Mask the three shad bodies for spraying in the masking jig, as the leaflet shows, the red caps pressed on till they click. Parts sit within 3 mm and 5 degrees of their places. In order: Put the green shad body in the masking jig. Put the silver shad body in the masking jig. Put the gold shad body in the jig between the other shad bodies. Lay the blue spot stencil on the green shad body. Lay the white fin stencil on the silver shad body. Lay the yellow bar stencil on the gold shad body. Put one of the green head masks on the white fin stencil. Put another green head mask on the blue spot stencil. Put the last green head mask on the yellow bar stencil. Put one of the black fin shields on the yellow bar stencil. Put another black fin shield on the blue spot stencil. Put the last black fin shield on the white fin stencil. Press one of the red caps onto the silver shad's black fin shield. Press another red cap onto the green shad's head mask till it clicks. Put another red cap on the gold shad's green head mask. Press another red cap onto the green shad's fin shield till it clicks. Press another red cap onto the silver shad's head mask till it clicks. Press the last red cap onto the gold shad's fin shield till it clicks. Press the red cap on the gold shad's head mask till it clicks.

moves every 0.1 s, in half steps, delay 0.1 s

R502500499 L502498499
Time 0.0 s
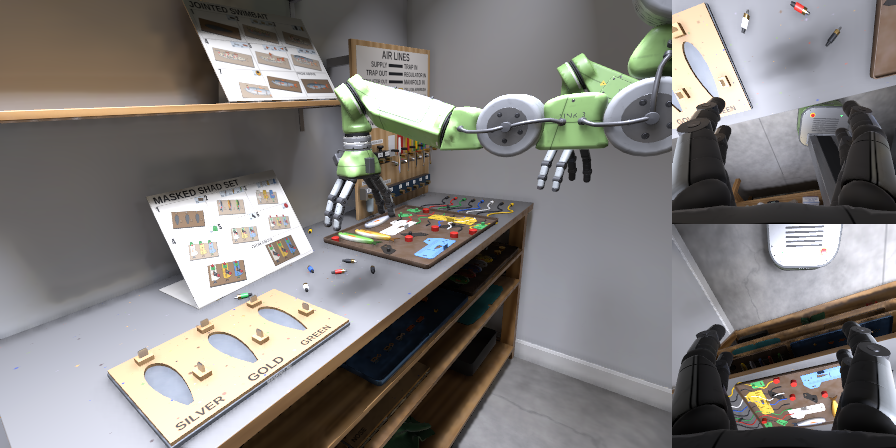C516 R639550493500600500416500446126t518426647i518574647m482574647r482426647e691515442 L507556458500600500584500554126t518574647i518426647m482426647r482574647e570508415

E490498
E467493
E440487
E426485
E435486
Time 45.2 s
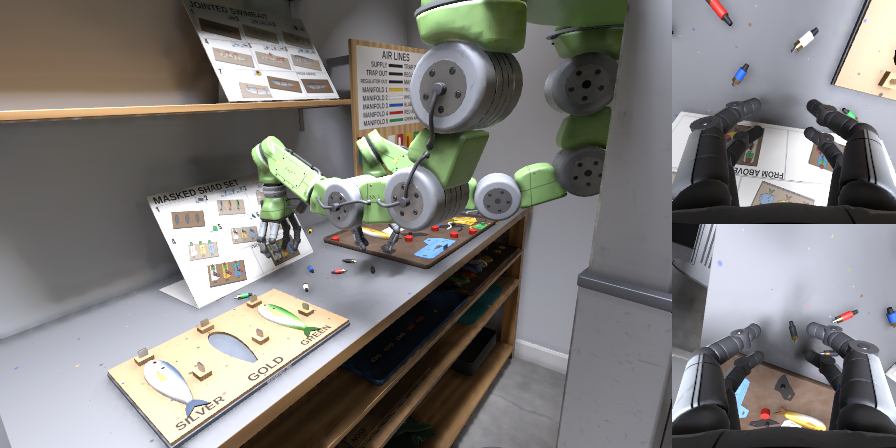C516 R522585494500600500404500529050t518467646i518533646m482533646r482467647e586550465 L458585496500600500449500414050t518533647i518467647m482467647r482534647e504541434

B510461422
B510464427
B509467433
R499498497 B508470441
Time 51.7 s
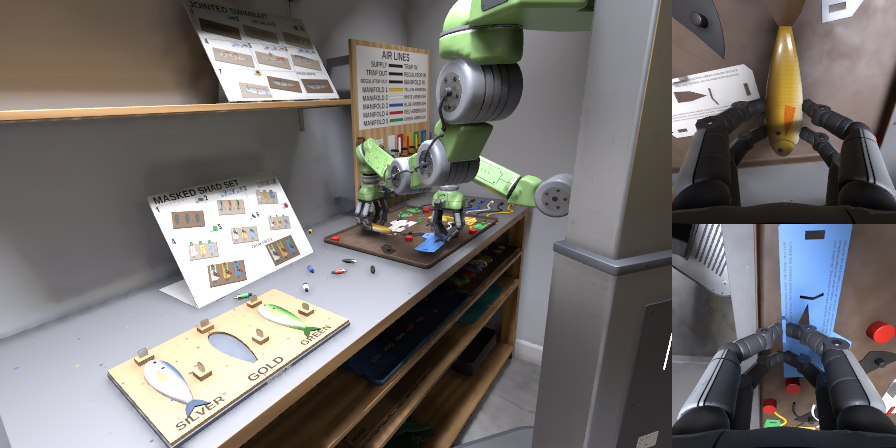C516 R577596533500600500416500555000t518494646i518507646m482504645r482495645e632556483 L521594570500600501422501438036t519526646i518473646m482473646r482526646e543541496

R488474505500414500500 L477456404498550499500
R484482506500406500500 L475470404498552499500
R484486506500404500500 L479478421498544499500
R486490506500404500500 L488488453496526501500
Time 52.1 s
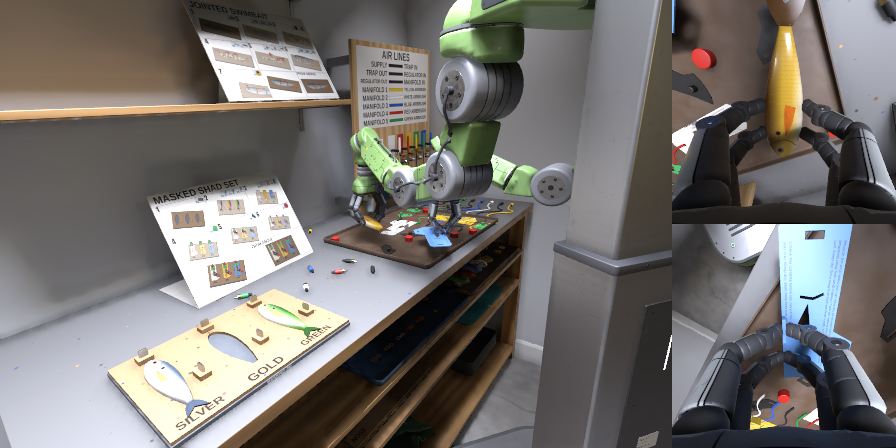C516 R574591534500600500400500497000t518494646i518507646m482504645r482495645e630550485 L516586552500600502406501466036t519526646i518473646m482473646r482526646e543546484

R487490509500404500500 L497496482496510501500
R487492509499404502500
R487492509499404502500
R486492506501404502500
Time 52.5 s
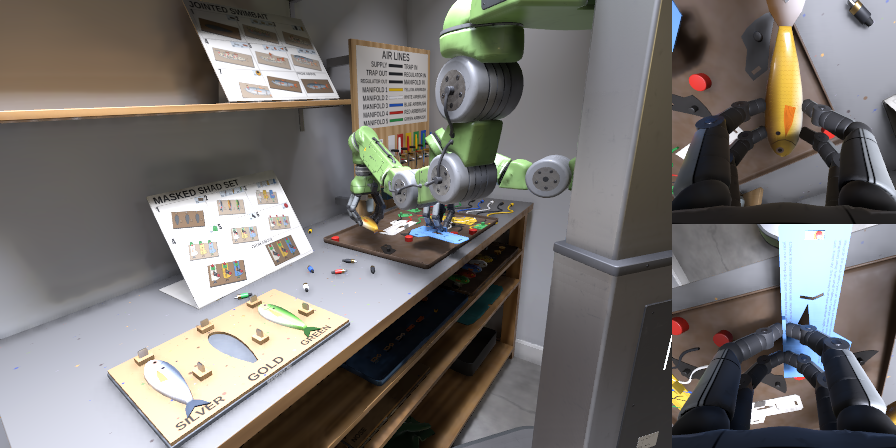C516 R571589536500600499425499434000t518494646i518507646m482504645r482495645e627545487 L515585549500600500404500474036t519526646i518473646m482473646r482526646e543547481

R486490504502404501500 L503496497
R486492504502404501500
R486492506500404500500
R486494506500404500500
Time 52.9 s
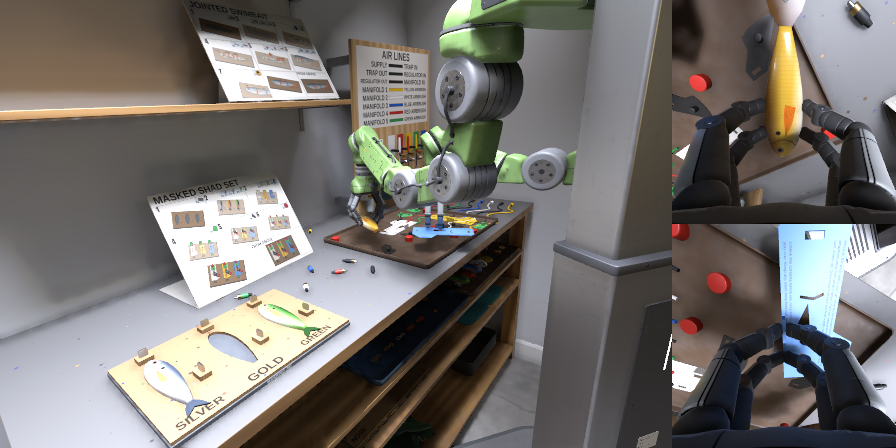C516 R567588538500600500484500401000t518494646i518507646m482504645r482495645e625540488 L515585549500600500404500473036t519526646i518473646m482473646r482526646e543546481

R486494506500404500500
R488494507499404502500
R488492507501404502500
R488492507502404501500
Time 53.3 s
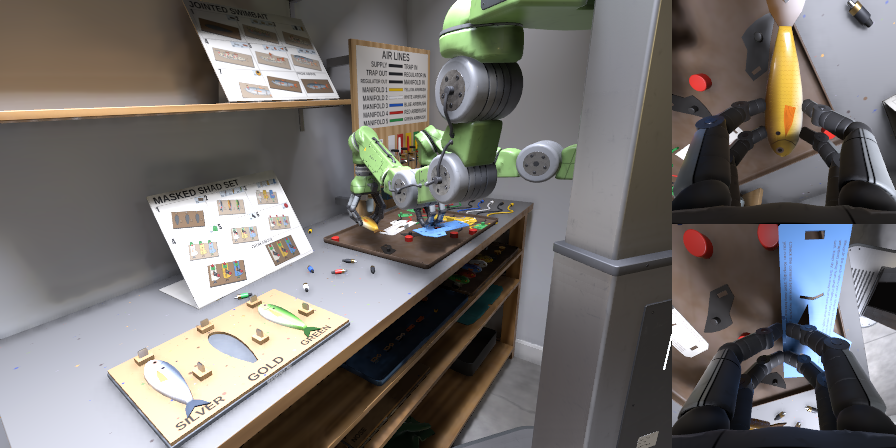C516 R564587539500600499551499414000t518494646i518507646m482504645r482495645e622536490 L515585549500600500404500473036t519526646i518473646m482473646r482526646e543546481

R486492506502404501500
R486494506500404500500
R486494506500406500500
R488494507500406500500
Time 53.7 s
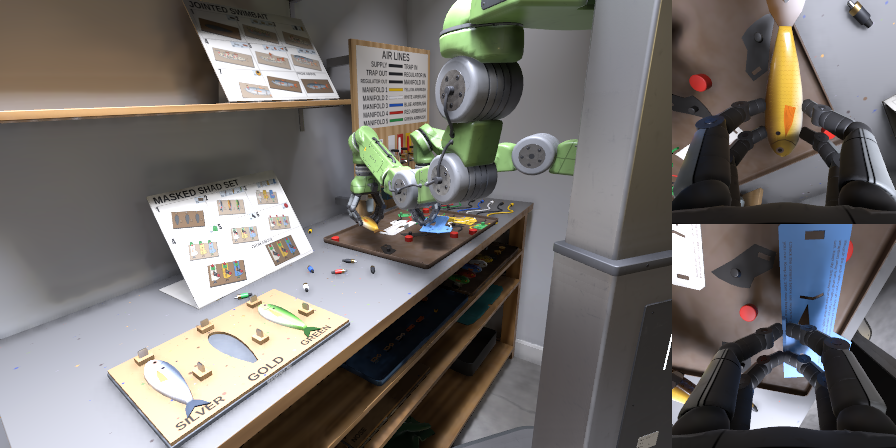C516 R561586541501600500594499466000t518494646i518507646m482504645r482495645e620531492 L515585549500600500404500473036t519526646i518473646m482473646r482526646e543546481

R488494507499410502500e487494511
R493494502499442502500e491502508
R500496500
R502496499502496501500
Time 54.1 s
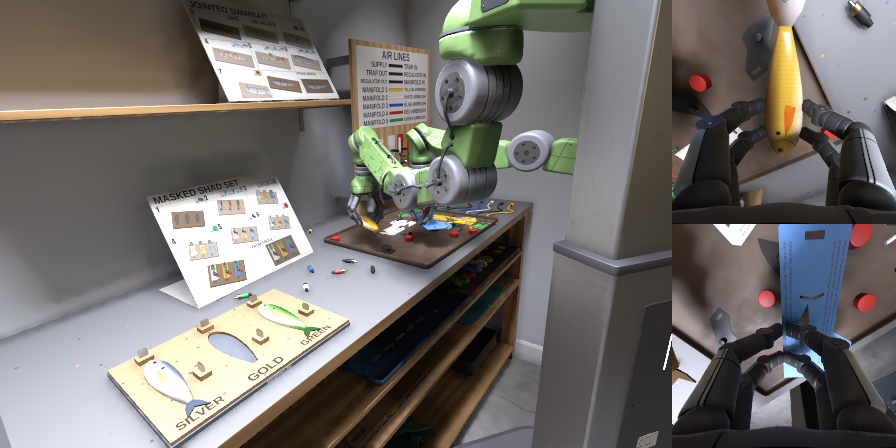C516 R558585542500600500599500517000t518494646i518507646m482504645r482495645e617529493 L515585549500600500404500473036t519526646i518473646m482473646r482526646e543547481

hold
hold
B499503506
B496509518
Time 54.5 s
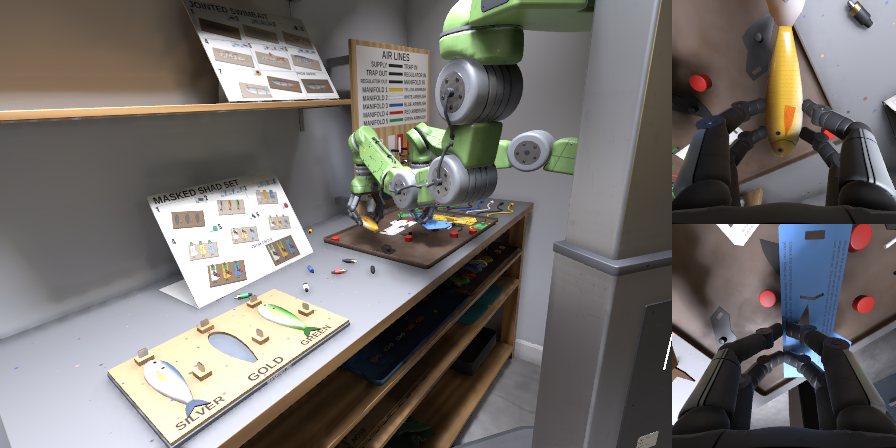C516 R558585542500600500599500517000t518494646i518507646m482504645r482495645e618529493 L515585549500600500404500473036t519526646i518473646m482473646r482526646e543547481

B493515531
B490520543
L494498492 B487525554
B484530564
